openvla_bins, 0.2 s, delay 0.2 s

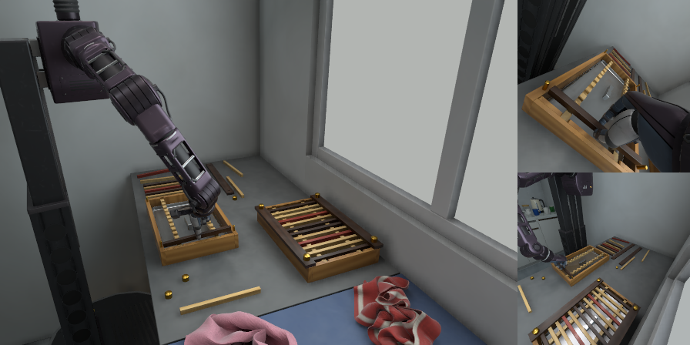R -174 176 1022, 4 91 40, -37 -36 85, 0, tips 13 32 104, 13 50 105, 6 37 55, -8 34 50, -17 32 46. Base. Camera 614, -1 -92 -38

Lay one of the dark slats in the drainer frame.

128 131 130 127 128 128 1 128 128 128 128 128 128 128 128 128 128 128 128 128 128 128 128 128 128
